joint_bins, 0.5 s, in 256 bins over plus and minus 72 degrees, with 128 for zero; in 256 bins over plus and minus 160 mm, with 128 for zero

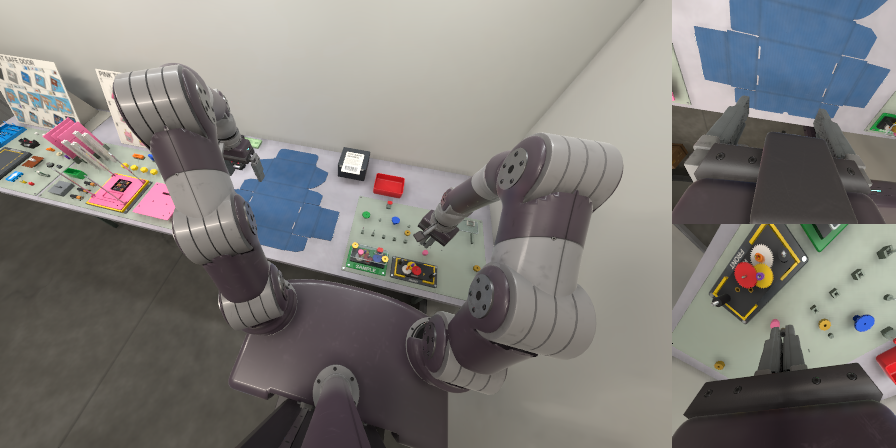R joints 1 17 34 108 0 23 32, 384 -195 83, -1 0 -100, 54 84 -1, 7. L joints 33 27 6 95 0 53 -33, 417 417 212, 0 0 -100, 0 -100 0, 94. Torso joints 698. Base. Camera 7 17 753, 48 12 -87, 24 -97 0

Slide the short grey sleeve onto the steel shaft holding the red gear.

127 112 136 150 130 114 231 1 128 128 128 128 128 128 128 255 128 128 128 128
